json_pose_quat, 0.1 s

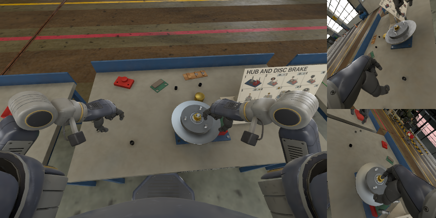R 323 -182 211, 0 -1 -100, 70 71 0, 34, tips 15 13 125, 15 81 126, 6 43 74, -10 41 66, -22 39 60. L 321 199 207, 0 -1 -100, -71 70 -1, 35, tips 15 -12 124, 15 -81 125, 6 -44 74, -10 -40 66, -21 -39 60. Base. Head 0 57. Camera 101 11 654, 54 -1 -84, 0 -100 1
{"right": {"position": [0.323, -0.182, 0.211], "rotation": [0.003, 0.380, 0.925, -0.003], "gripper": 0.034, "thumb": [0.015, 0.013, 0.125], "index": [0.015, 0.081, 0.126], "middle": [0.006, 0.043, 0.074], "ring": [-0.010, 0.041, 0.066], "little": [-0.022, 0.039, 0.060]}, "left": {"position": [0.321, 0.199, 0.207], "rotation": [0.002, 0.385, -0.923, 0.007], "gripper": 0.035, "thumb": [0.015, -0.012, 0.124], "index": [0.015, -0.081, 0.125], "middle": [0.006, -0.044, 0.074], "ring": [-0.010, -0.040, 0.066], "little": [-0.021, -0.039, 0.060]}, "base": [0.000, 0.000, 0.000], "head": [0.002, 0.999]}

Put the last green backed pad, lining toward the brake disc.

{"right": {"position": [0.324, -0.189, 0.209], "rotation": [0.001, 0.380, 0.925, 0.000], "thumb": [0.015, 0.012, 0.125], "index": [0.015, 0.081, 0.125], "little": [-0.021, 0.039, 0.060]}, "left": {"position": [0.322, 0.192, 0.208], "rotation": [0.000, 0.384, -0.923, 0.003], "index": [0.015, -0.080, 0.125]}, "base": [0.008, -0.050, -0.096], "head": [0.001, 0.999]}
